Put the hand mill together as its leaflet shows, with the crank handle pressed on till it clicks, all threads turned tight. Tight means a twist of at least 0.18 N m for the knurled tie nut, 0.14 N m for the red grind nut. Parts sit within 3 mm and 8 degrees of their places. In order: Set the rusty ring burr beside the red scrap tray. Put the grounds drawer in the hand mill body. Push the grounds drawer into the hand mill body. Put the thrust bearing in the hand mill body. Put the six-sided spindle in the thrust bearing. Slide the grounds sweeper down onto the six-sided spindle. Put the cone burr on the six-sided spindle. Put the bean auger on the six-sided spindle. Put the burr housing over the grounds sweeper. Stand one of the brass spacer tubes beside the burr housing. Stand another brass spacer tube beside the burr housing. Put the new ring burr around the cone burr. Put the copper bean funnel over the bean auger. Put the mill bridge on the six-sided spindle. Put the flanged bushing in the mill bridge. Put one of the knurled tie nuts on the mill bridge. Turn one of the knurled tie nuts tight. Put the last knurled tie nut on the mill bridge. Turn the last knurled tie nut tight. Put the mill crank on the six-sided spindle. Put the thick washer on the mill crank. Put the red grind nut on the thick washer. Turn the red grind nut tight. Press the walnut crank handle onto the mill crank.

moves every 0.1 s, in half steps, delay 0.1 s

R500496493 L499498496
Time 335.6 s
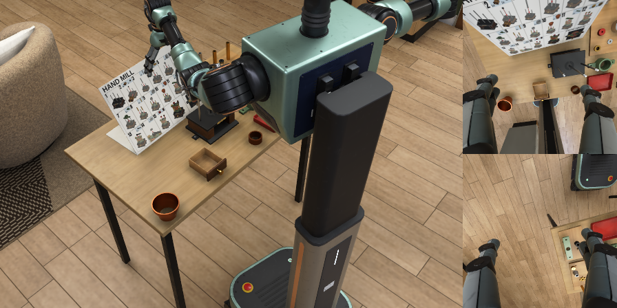C547 R625769654500600500417500444126t500425646i512574647m488574647e653688582 L435753599500600500583500556126t500575645i512426647m488426647e469721531

R482496486498498504500 L484504485503498500500
R453496478497494510500 L460512467508494501500
R426494468496486515500 L439518446512494503500
R408490462497478520500 L425518431515498506500
R401488459497470522500 L422516421514518509500
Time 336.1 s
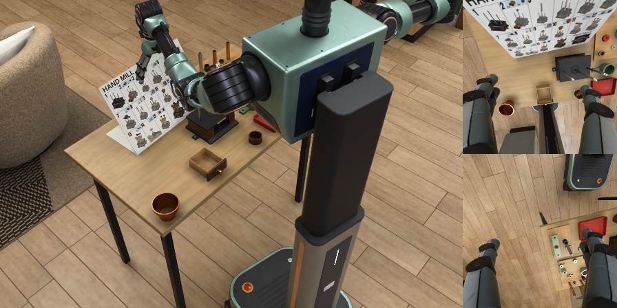C547 R613769650492600497422492438126t500425646i512574647m488574647e653691581 L426756591498600506581498558126t500575645i512426647m488426647e465726525

R399484463500464523500 L429512416512546516500
R402480466501460522500 L442504421508562521500
R402476466504458522500 L454500422505568524500
R405470467507458522500 L464494429501566524500
R403464465510454523500 L471492432498568527500
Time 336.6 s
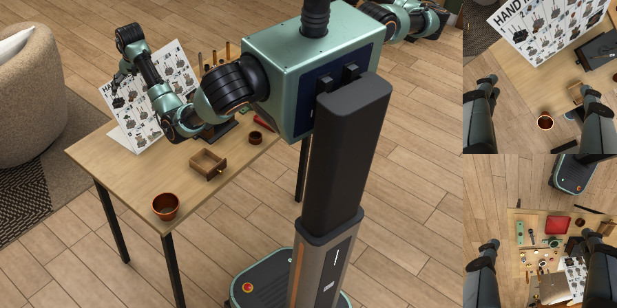C547 R586764641474596492450480416126t500425646i512574647m488574647e648705581 L409758571488597519598509516126t500575645i512426647m488426647e456739505

R405458464513452520500 L477488437497566525500
R408454464516450521500 L485486441494566525500
R413450465518450521500 L492486446492566526500
R422450466520448520500 L498486451489564526500
R438458471520452517500 L505484456488564524500
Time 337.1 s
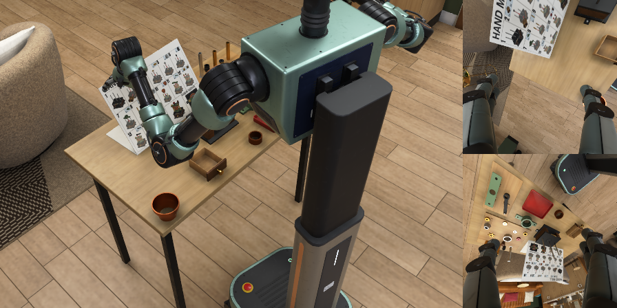C547 R561752632461591490497488401126t500425646i512574647m488574647e639717582 L404755556477594525584532456126t500575645i512426647m488426647e451744485

R456468478518458514500 L507482460487566525500
R476480485512472509500 L511484462487566525500
R492490493505490504500 L513484465485562524500
L517484467484564525500
R503498498500500500500 L519486468484566525500
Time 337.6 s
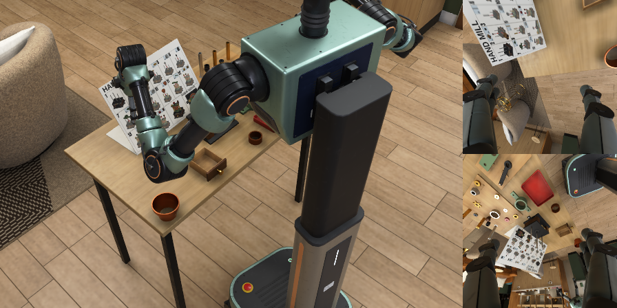C547 R553746629456589489524500403126t500425646i512574647m488574647e633723584 L407751546471591529535538414126t500575645i512426647m488426647e447745471

L518488471482564523500
R500500497 L519488473481564524500
L520490477481564524500
L520490480480564523500
L518490481480562523500
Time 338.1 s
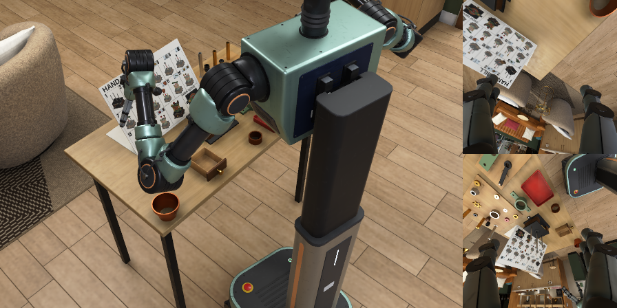C547 R553747629456589489524500403126t500425646i512574647m488574647e633723584 L412748540469590531471523407126t500575645i512426647m488426647e445743460

L518492484481558522500
L513496488483550518500
L508496491485542514500
L504498495492528509500
L502498496
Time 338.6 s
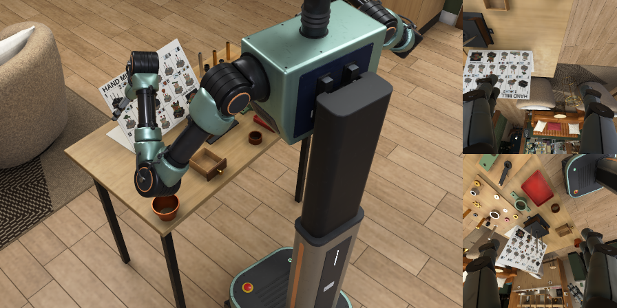C547 R553747629456589489524500403126t500425646i512574647m488574647e633723584 L416747537469589532430501429126t500575645i512426647m488426647e444741454

L500498497498502501500
L500498497
hold
hold
hold
hold
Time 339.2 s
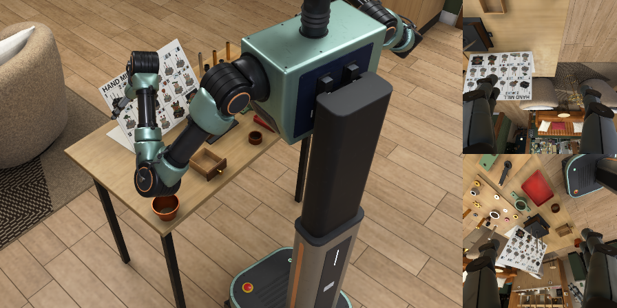C547 R553747629456589489524500403126t500425646i512574647m488574647e633723584 L416747537468589532428500430126t500575645i512426647m488426647e444741454

R502496496 L501498494
R504496495
R502496496
hold
L500498497
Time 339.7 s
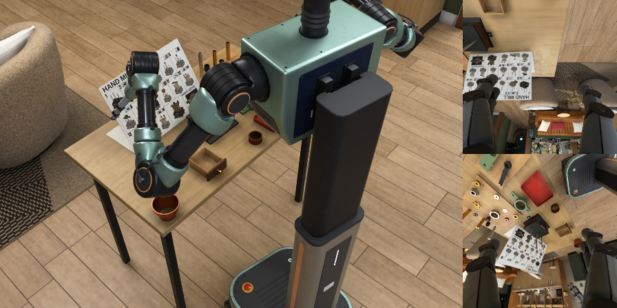C547 R553746628456589489524500403126t500425646i512574647m488574647e633722584 L416747537468589532428500430126t500575645i512426647m488426647e443741454

B500500501
B500500507
B499501517
B498501529
B498501540
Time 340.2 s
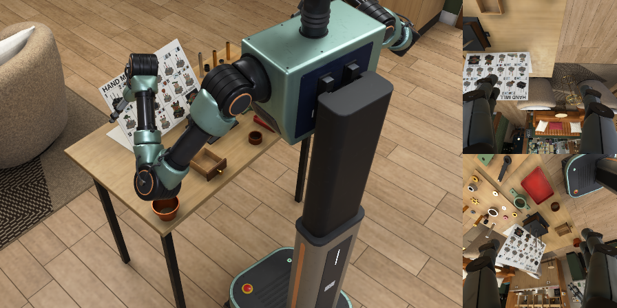C547 R548746628456589487527500404126t500425646i512574647m488574647e631722586 L414747532467589531431499428126t500575645i512426647m488426647e444741451

B498502549
B497502559
B497502567
B497502572
B496503578
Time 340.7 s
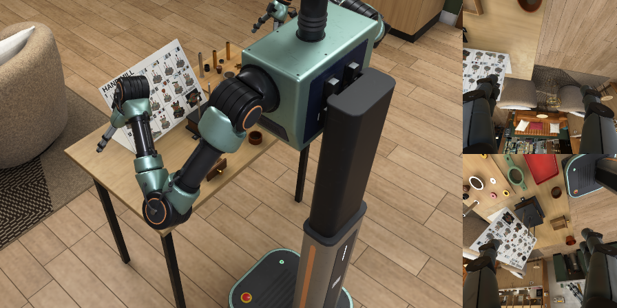C547 R518746623460589479546500411126t500425646i512574647m488574647e610722597 L407747501462589524447500415126t500575645i512426647m488426647e452741430

B496503579
B496503581
B496503578
B496503576
B497502572
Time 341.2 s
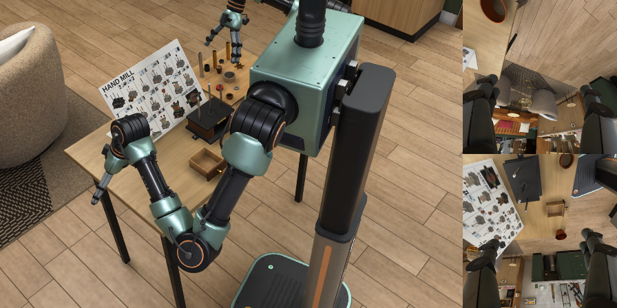C547 R480746605468589468570500429126t500425646i512574647m488574647e575722608 L409747456457589512474500403126t500575645i512426647m488426647e473741401

B497502566
B497502557
B497502550
B498501538
B499501527
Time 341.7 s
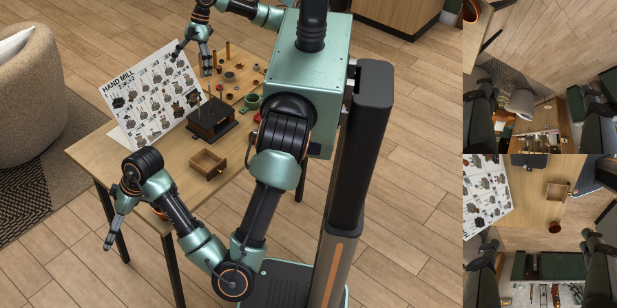C547 R456746585475589462584500446126t500425646i512574647m488574647e547722608 L419747424455589502496500400126t500575645i512426647m488426647e495741384

B500501515
hold
hold
hold
R504498499
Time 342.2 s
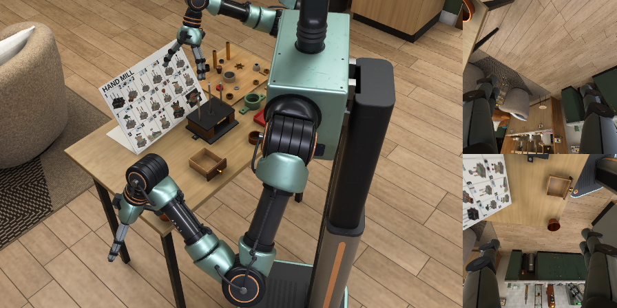C547 R452746581477589461586500449126t500425646i512574647m488574647e540722607 L421747419455589500499500400126t500575645i512426647m488426647e500741380

hold
L503498498
hold
hold
R520522503505502496500t500502500i500498500m500498500
R541548504511506494500t500511500i500489500m500489500
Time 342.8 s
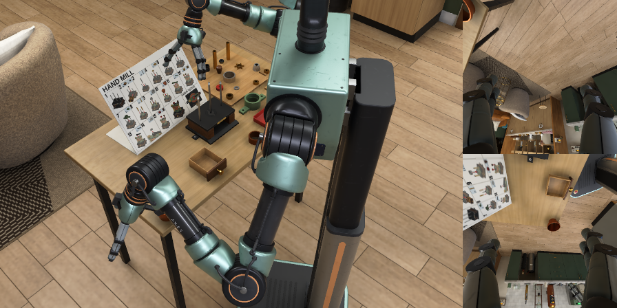C547 R452746581477589461586500449126t500425646i512574647m488574647e540722607 L421747419455589500499500400126t500575645i512426647m488426647e500741381

R558570507516508491500t500512500i500488500m500488500
R567580509517508490500t500510499i500489499m500489499
R568582511519508488500t500507499i500490499m500490499
R568580511522508486500t500506500i500489500m500489500
R570582510519510486500t500506500i500488500m500488500
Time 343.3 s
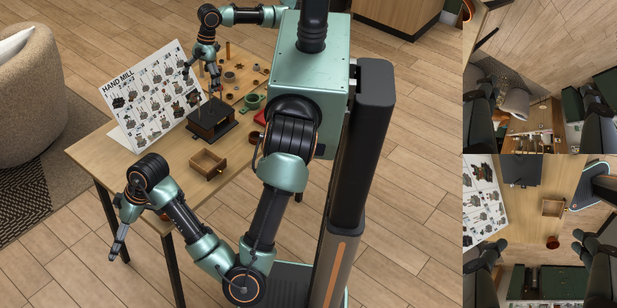C547 R466765584482595475582500443102t500439645i512558647m488558647e555716611 L422747419455589500499500400126t500575645i512426647m488426647e500741381

R570582510516512488500t500506500i500487500m500487500
R571586511513514490500t500508500i500495500m500495500
R570584513508514491500t500508500i500495500m500495500
R568584511507514492500t500509500i500497500m500497500
R567584512508516494500t500499500
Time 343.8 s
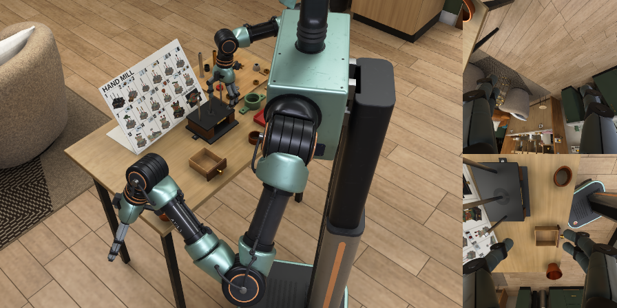C547 R484788587491599489576500434079t500449646i512545647m488545647e567716608 L421747419455589500499500400126t500575645i512426647m488426647e500741381

R568588511508516494500t500511500i500488499m500488499
R566584511505516494500t500503500i500499500m500499500
R567588509505516494500t500504500
R566586511506516495500
R560578510506514495500
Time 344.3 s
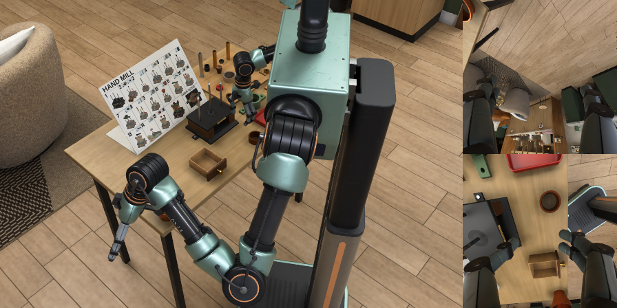C547 R502812591496600496565500424065t500457646i512539646m488539646e578724598 L421747419455589500499500400126t500575645i512426647m488426647e500741381

R553572510504514495500
R538556507504510495500
R528544504503508498500
R514522502502504499500
R507506500
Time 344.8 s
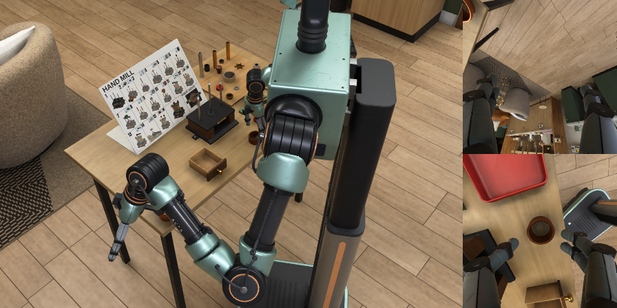C547 R514830593500600500556500417067t500457646i512541646m488541646e583732586 L421747419455589500499500400126t500575645i512426647m488426647e500741381

hold
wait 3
R500498500
hold
R500500500
hold
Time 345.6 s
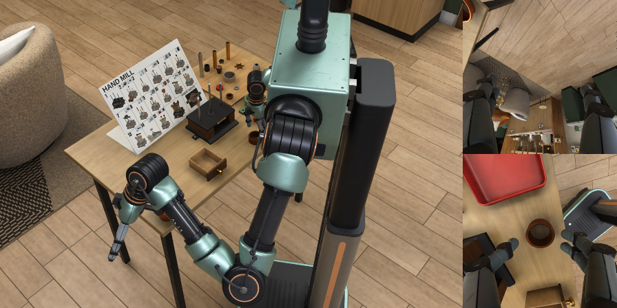C547 R515831593500600500556500417067t500457646i512541646m488541646e583732586 L421747419455589500499500400126t500575645i512426647m488426647e500741381

hold
hold
R502504499500506500500
R502508499500512500500
R503510500501514502500
R503512500501514502500
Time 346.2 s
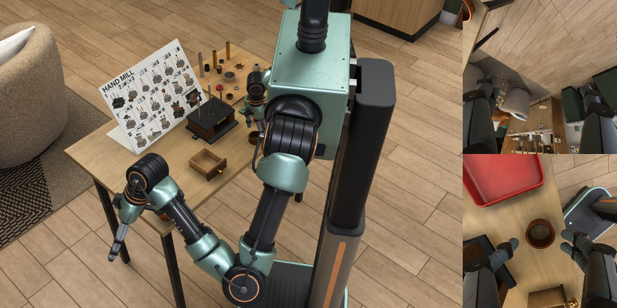C547 R514832593500600500553500415067t500457646i512541646m488541646e583734585 L421747419455589500499500400126t500575645i512426647m488426647e500741381

R502512499500514500500
R502512499500514500500
R500516500500510500500
R500520500500506500500t500504500i500496500m500496500
R502520499t500505500i500495500m500495500
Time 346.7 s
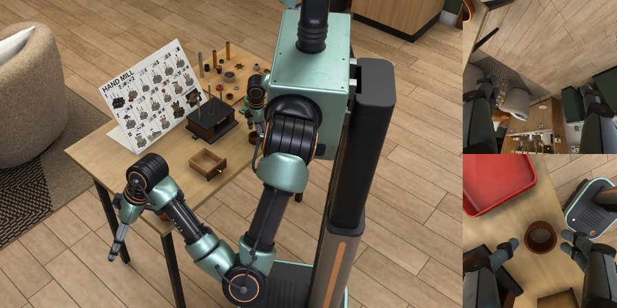C547 R515836593500600500542500409067t500457646i512541646m488541646e582736582 L421747419455589500499500400126t500575645i512426647m488426647e500741381

R503514500t500505500i500495500m500495500
R502508499t500505500i500495500m500495500
Rt500505500i500495500m500495500
Rt500505500i500495500m500495500
Rt500505500i500495500m500495500
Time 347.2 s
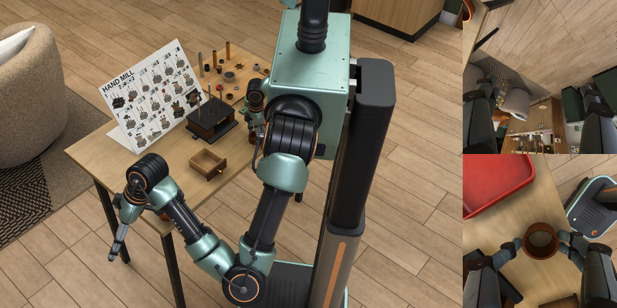C547 R514839593500600500541500409054t500464646i512535647m488535647e580739579 L421747419455589500499500400126t500575645i512426647m488426647e500741381

R503498500t500501500i500501500m500495500
Rt500508498i500494499m500495499
Rt500517496i500488498m500489498
Rt500524493i500482496m500484496
Rt500522493m500483496
R502496499t500523493i500481496m500482496
R502486499
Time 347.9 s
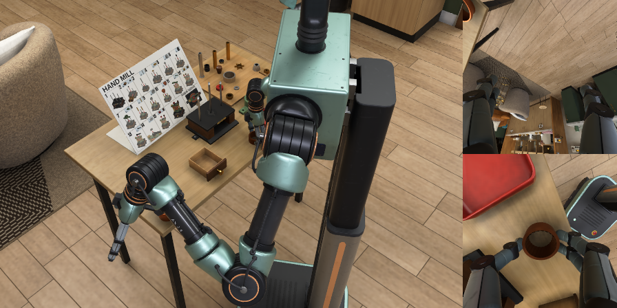C547 R515839593500600500541500409047t500468645i512533647m488532647e581739580 L421747419455589500499500400126t500575645i512426647m488426647e500741381

R502476499
R502472499
R500474500
R503482500
hold
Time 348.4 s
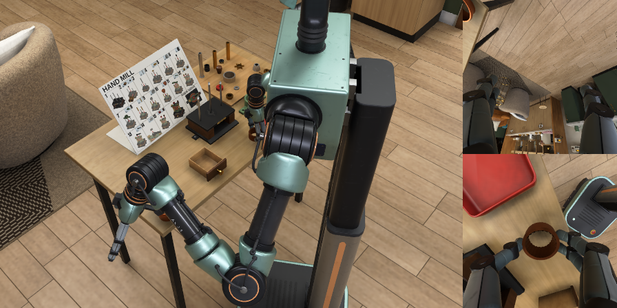C547 R514834593500600500541500409047t500468645i512532647m488532647e582735583 L421747419455589500499500400126t500575645i512426647m488426647e500741381

hold
hold
R510486500500508500500
R521476504500518497500
R536484508500520497500
R544500512500520497500
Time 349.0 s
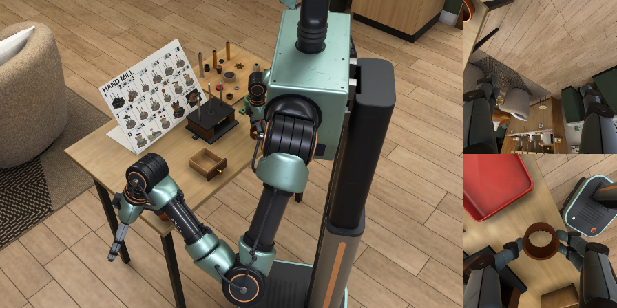C547 R517831594501600500535500406047t500468645i512532647m488532647e584732586 L421747419455589500499500400126t500575645i512426647m488426647e500741381

R536512508499518498500
R521516504499514498500
R507510500
hold
R502498499
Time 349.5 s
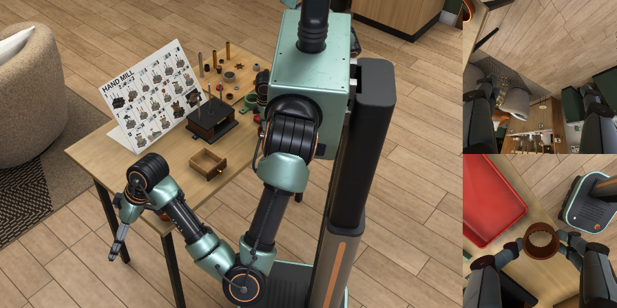C547 R524834596503600499522499402047t500468645i512532647m488532647e586729587 L422747419455589500499500400126t500575645i512426647m488426647e500741381

hold
R502500499
R502508499500502500500
R502516499
R503518500
